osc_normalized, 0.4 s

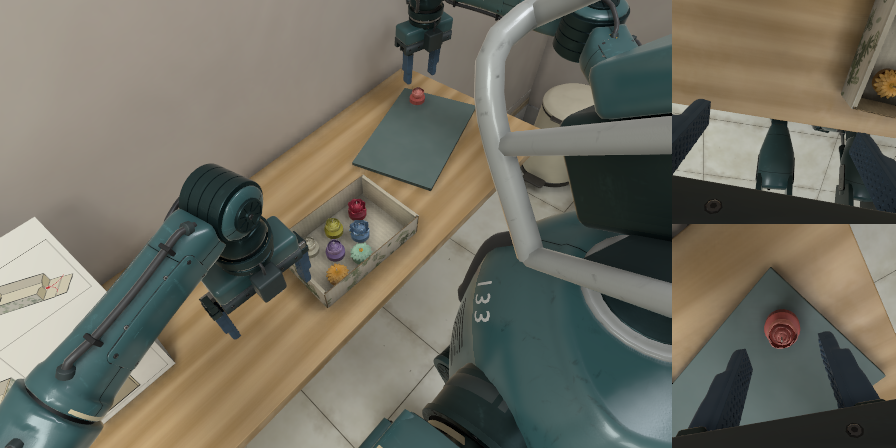R 568 -443 902, 1 1 -100, -32 -95 -1, 53. L 352 162 971, 0 1 -100, -6 -100 -1, 110. Base. Camera 77 243 1477, 47 -37 -80, -70 -70 -9

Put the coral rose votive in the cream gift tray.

[-0.002, 0.005, -0.320, 0.000, 0.000, 0.000, 0.10, 0.000, 0.000, 0.000, 0.000, 0.000, 0.000, -1.00, 0.000, 0.000, 0.000]
